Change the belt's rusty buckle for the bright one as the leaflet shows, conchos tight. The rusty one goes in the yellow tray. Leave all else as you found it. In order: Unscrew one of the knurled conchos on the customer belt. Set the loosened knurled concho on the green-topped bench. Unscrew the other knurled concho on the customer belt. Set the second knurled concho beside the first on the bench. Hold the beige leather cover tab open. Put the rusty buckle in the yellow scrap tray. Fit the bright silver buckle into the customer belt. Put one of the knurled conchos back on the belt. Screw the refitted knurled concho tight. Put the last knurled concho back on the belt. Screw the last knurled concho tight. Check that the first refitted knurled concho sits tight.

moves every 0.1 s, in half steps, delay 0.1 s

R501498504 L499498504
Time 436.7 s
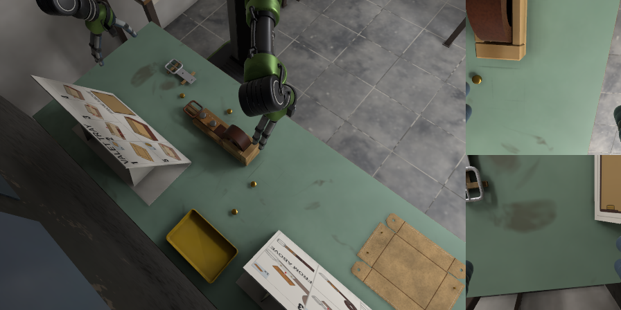C568 R394685426500600500431500428126t500425646i512574647m488574647e411603490 L521685348500600500569500572126t500575645i512426647m488426647e513613421

hold
hold
hold
L501496502
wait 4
R499498504498498501500t500501500i500499500m500499500 L497498505498502501500t500499500i500501500m500501500
R497504499489486504500t500509500i500491500m500491500 L482502510496514501500t500491500i500509500m500509500
R496512495479470507500t500512500i500488500m500488500 L463506521494532502500t500488500i500512500m500512500
R499520498472438510500t500511500i500489500m500489500 L434510548498554501500t500489500i500511500m500511500
R505524509470408512500t500510499i500490499m500490499 L407516574501574497500t500489500i500511500m500511500
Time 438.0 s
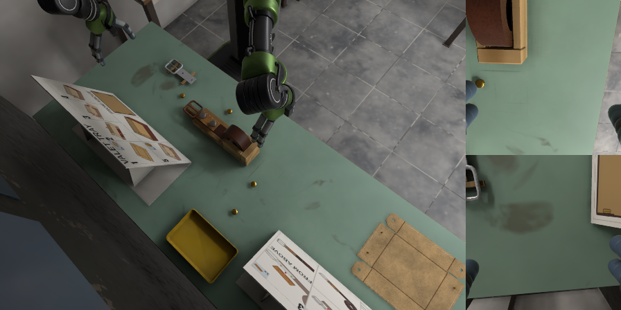C568 R394686425498600494438494422111t500435646i512563647m488563647e414607494 L517686349499600499576502565112t500565646i512436647m488436647e511616426

R511522528477384512500t500511500i500489500m500489500 L391518589503586497500t500489500i500511500m500511500
R514516548485370513500t500511500i500489500m500489500 L382520595501594497500t500489500i500511500m500511500
R517508568498366513500t500504500i500497500m500497500 L381522593500598500500t500489500i500511500m500511500
R515498588510366516500t500517500i500487500m500487500 L379524591500598500500t500489497i500511496m500511496
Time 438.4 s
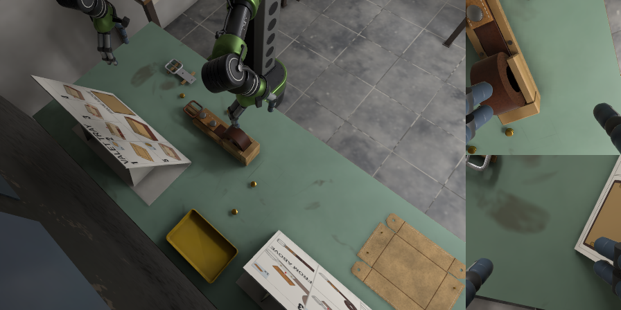C568 R395690428501598480497480402086t500447646i512551647m488551647e421617506 L500689363500600500597500523087t500553646i512449647m488449647e505625445

R511486608525370517500t500502500i500498500m500498500 L380522589500598500500t500489493i500511492m500511492
R505478623533372516500t500517498i500486499m500486499 L380522589500598500500t500488487i500513486m500513486
R503482615529372516500t500495500i500503500m500503500 L379522587500598500500t500488486i500512487m500512487
R503492598516370511500t500495500 L378524590500598500500t500489490i500511491m500511491
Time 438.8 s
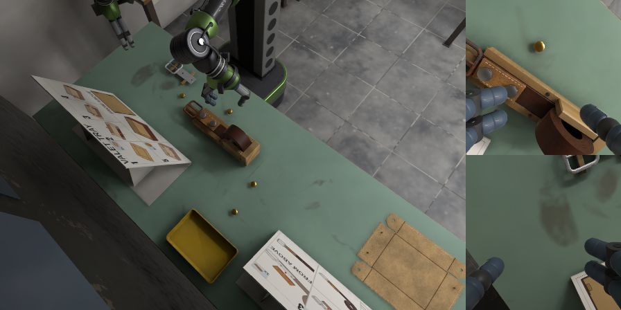C568 R397688442503599490558490419071t500456646i512545647m488545647e427624517 L483692375501600500597499475060t500540639i512463639m488463639e505629457

R505500583506370506500 L378522590501598502500t500489496i500509497m500509497
R506504574503368503500 L378522590501598502500t500494497i500504498m500504498
R505504572501368502500 L378522590501598502500t500497500i500503500m500503500
R507504571500368500500 L379524587499598503500t500494497i500505498m500505498
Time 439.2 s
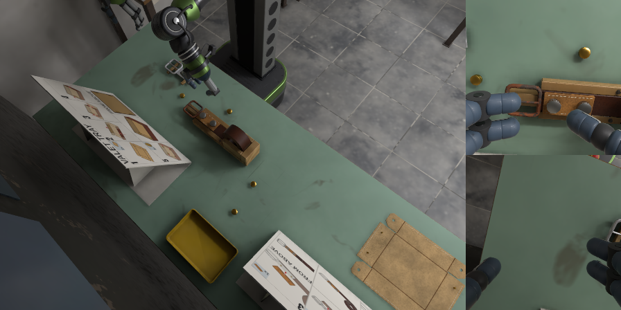C568 R398688458502600500599498487079t500451646i512548647m488548647e433632544 L461697391501600500564499423034t500526629i512475630m488475630e507631469

R507504570498372501500 L379524587501598502500t500486493i500510496m500510496
R507504563498378501500 L385522583501594504500t500497499i500502500m500502500
R505502551498402501500 L402518571501580504500t500504503i500498502m500498502
R504500537498428501500 L426514555501560502500
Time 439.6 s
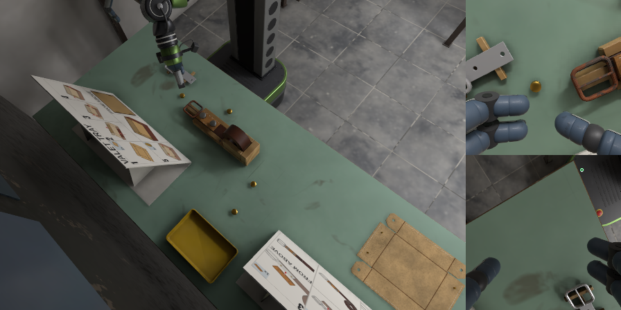C568 R399689469502600502583497555080t500451646i512548647m488548647e438632562 L442700405501600499515499401021t500518626i512480629m488480629e508632473

R503500520498458501500 L456510532501536502500
R501500510 L480504515
hold
L501500502
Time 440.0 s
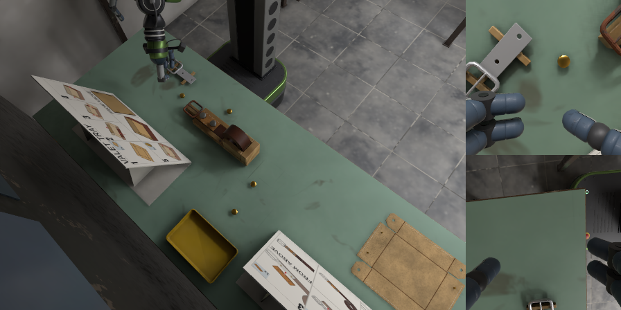C568 R399689473502600501567498574080t500451646i512548647m488548647e440631566 L434702410501600499494499400030t500524630i512477631m488477631e507632473

hold
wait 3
R503498503 L501498502
hold
hold
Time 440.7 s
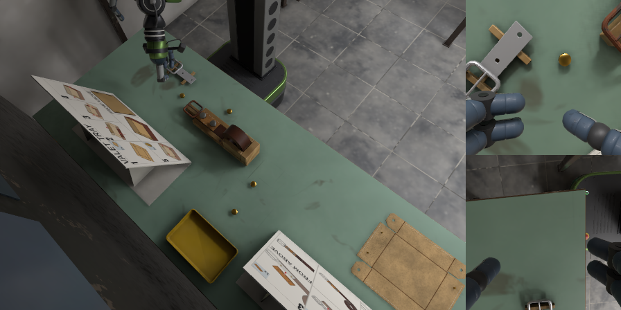C568 R399689473502600501567498574080t500451646i512548647m488548647e440631566 L434702411500600500494500400030t500524630i512477631m488477631e508632473

L503498501
hold
L503498501
hold
B500503500
B501513500
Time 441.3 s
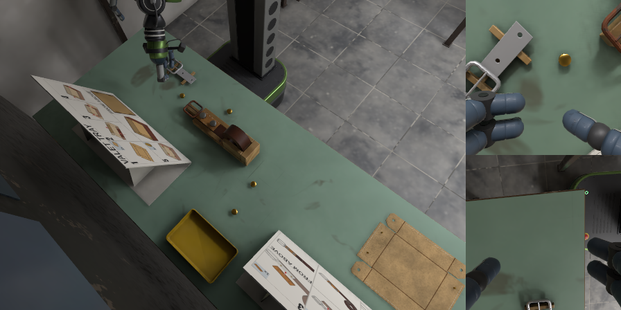C568 R399689473502600501567498574080t500451646i512548647m488548647e440631566 L434702411500600500494500400030t500524630i512477631m488477631e508632473

B502528500
B503542499
B504552499
R510498492 B504558499
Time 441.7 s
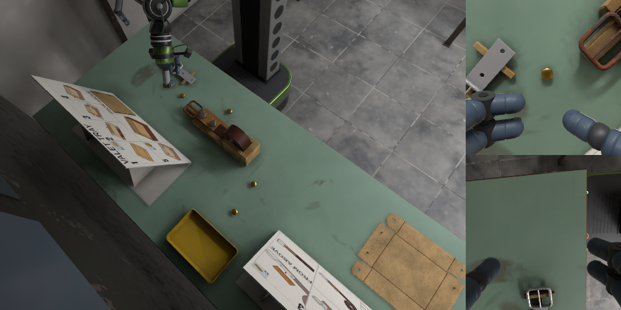C568 R409689462502600501567498574080t500451646i512548647m488548647e450631555 L444702400500600499494499400030t500524630i512477631m488477631e518632462

B504559500
B504556499
B504548499
B502537499
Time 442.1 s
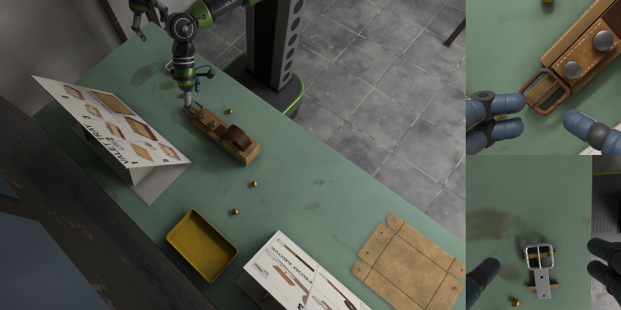C568 R425689444501600502567498574080t500451646i512548647m488548647e466631538 L460702382500600500494500400030t500524630i512477631m488477631e533632445

B501523500
hold
hold
hold
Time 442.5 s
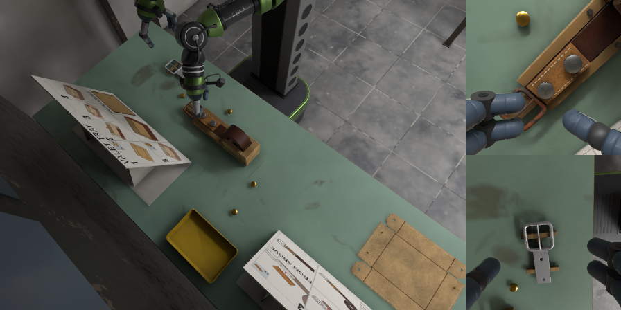C568 R429689441501600501567498574080t500451646i512548647m488548647e470631534 L464702378500600500494500400030t500524630i512477631m488477631e537632440

hold
hold
hold
hold
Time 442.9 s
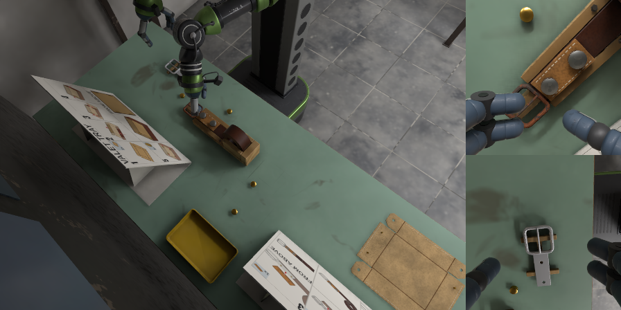C568 R428689441502600501567498574080t500451646i512548647m488548647e470631534 L463702378500600500494500400030t500524630i512477631m488477631e537632441

hold
hold
hold
L498510501500518500500
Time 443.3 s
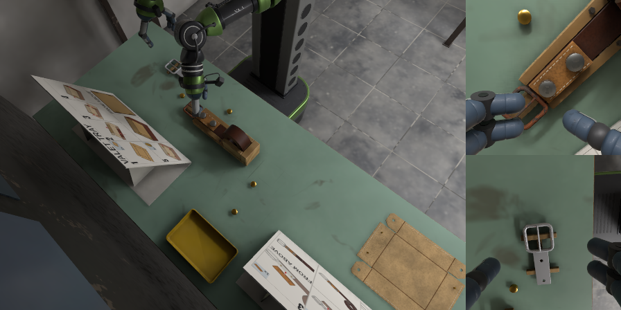C568 R429689441502600501567498574080t500451646i512548647m488548647e470631534 L463702378500600500494500400030t500524630i512477631m488477631e537632441

L499524498500540500500t500499500
L500544494502572499500t500496498i500502499m500502499
L500560494504596499500t500499500i500501500m500501500
L500564494503598501500t500496498i500503499m500503499
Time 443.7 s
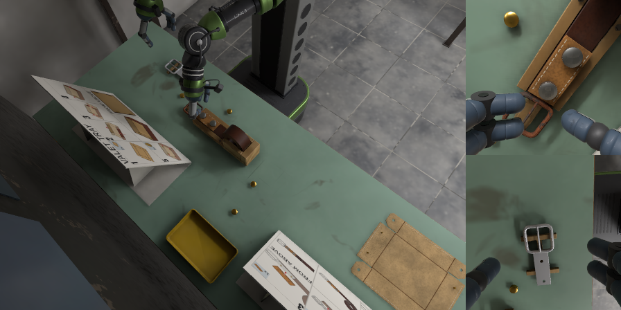C568 R429689441502600501567498574080t500451646i512548647m488548647e470631534 L463708378502600501462502407027t500522629i512478630m488478630e538632441

L498560494501584502500t500501501i500501501m500501501
L499546496499556503500
L499532498t500499501i500502500m500502500
L500518500t500495501i500505500m500505500
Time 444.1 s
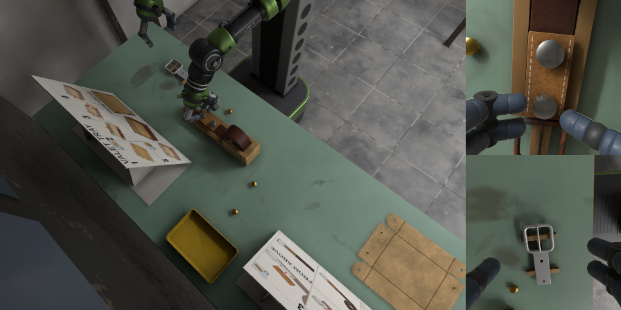C568 R429689441502600501567498574080t500451646i512548647m488548647e470631534 L463717377502600501430502428026t500522629i512479631m488479631e538632440

Lt500495500i500505500m500505500
Lt500495500i500505500m500505500
Lt500495500i500505500m500505500
Lt500499500i500505500m500505500
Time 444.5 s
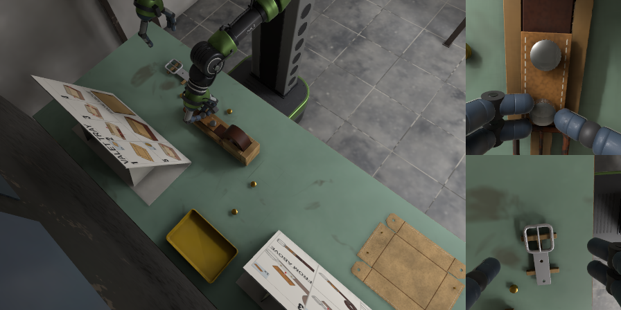C568 R429689441502600501567498574080t500451646i512548647m488548647e470631534 L463718377501600501430502429015t500517630i512485631m488485631e538632440

Lt500501500i500501500m500505500
Lt500498499i500501499m500501500
Lt500493497i500504498m500503498
L503500501500488500500t500490495i500506497m500504497
L503500501500458500500m500505497
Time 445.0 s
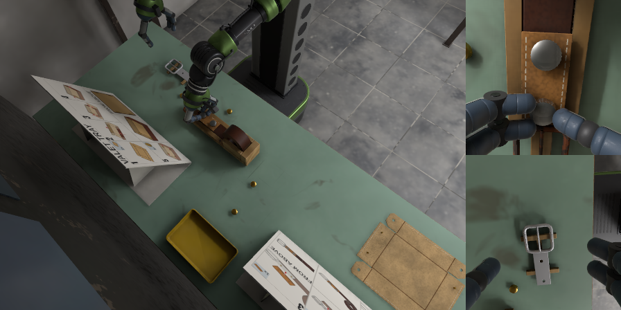C568 R429689441502600501567498574080t500451646i512548647m488548647e470631534 L463718377501600501430502428012t500515629i512485631m488487631e538632440

L503500501500430500500i500507497m500506497
L503502501500406500500t500495498m500506496
L501502502500384500500t500495498i500507496
L501502502500366500500t500494497
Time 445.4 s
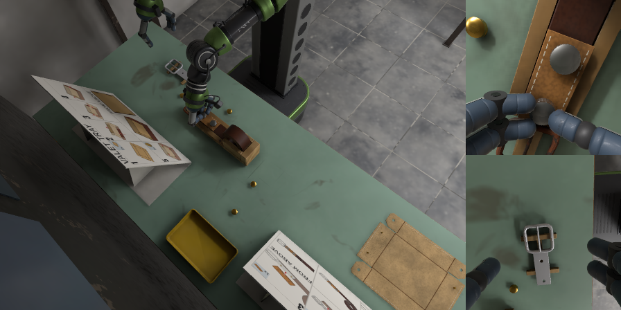C568 R429689441502600501567498574080t500451646i512548647m488548647e470631534 L463717377501600502468502405010t500513627i512485632m488487631e535631438

L503502501498354501500t500493497i500507496m500506496
L503502501497346499500i500508495m500507496
L503502501499344498500
L503502501499344498500t500492497i500509495
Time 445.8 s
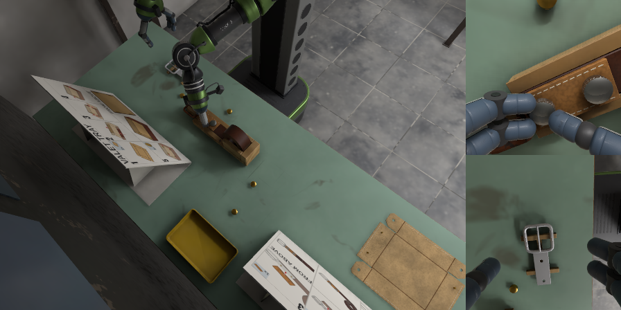C568 R429689441502600501567498574080t500451646i512548647m488548647e470631534 L463717377498600502549502413010t500513627i512485631m488487631e524629433

L503502501501344497500
L501502502501344497500
L501502504501342497500
L501502504502342499500
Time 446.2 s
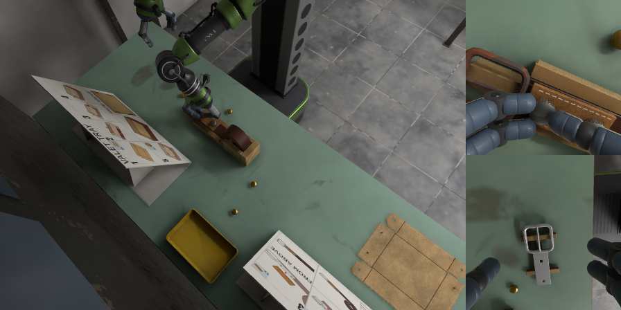C568 R429689441502600501567498574080t500451646i512548647m488548647e470631534 L463717377497600500598503480010t500513627i512485631m488487631e512623423

L503502503502344499500
L503502503502344499500
L501502504502344499500
L501502502502342499500
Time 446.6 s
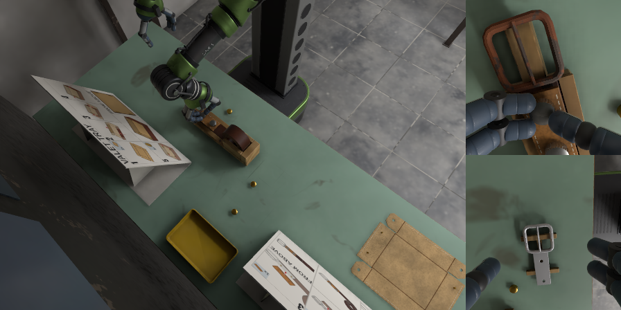C568 R429689441502600501567498574080t500451646i512548647m488548647e470631534 L463717377498600498585503553010t500513627i512485631m488487631e508620417

L501502502503342501500
L501502502501344502500
L501502502501344502500
L501502502501344502500
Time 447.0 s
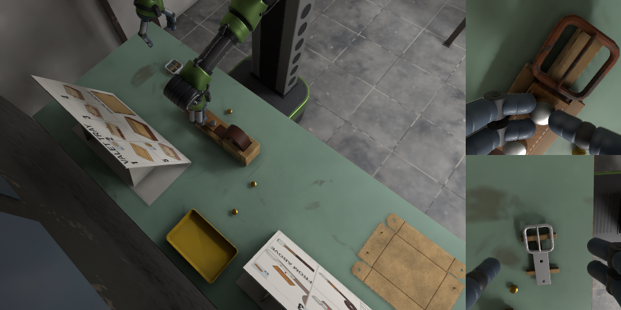C568 R429689441502600501567498574080t500451646i512548647m488548647e470631534 L463717377501600497503503600010t500513627i512485632m488487631e516623416

L501502502501342504500
L501502502501342504500
L503502501501342502500
L503502501501344502500
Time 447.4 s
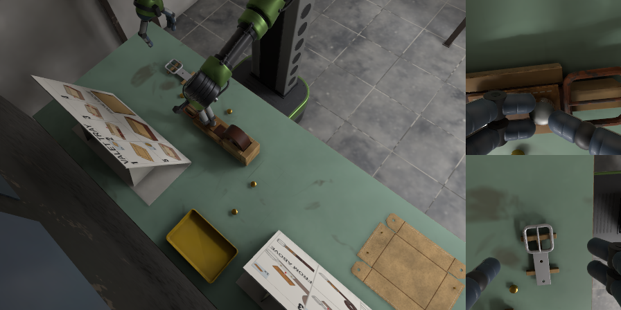C568 R429689441502600501567498574080t500451646i512548647m488548647e470631534 L463717377502600498426503567009t500513627i512485632m488487631e528628426

L503502501499346503500
L501502502499350503500
L501502504499364503500
L501502504499380503500
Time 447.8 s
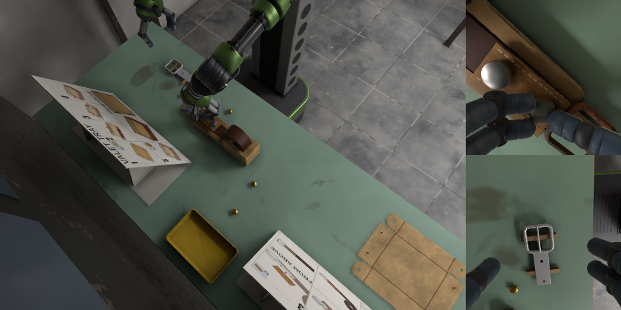C568 R429689441502600501567498574080t500451646i512548647m488548647e470631534 L463717377503600501401503490009t500512627i512485632m488487631e536631436

L501502504499396503500t500494498i500508495m500507496
L499502503497426503500t500498499i500503498m500503498
L499502503497462503500t500501500i500499500m500499500
L501500504498512501500t500502500i500498500m500498500
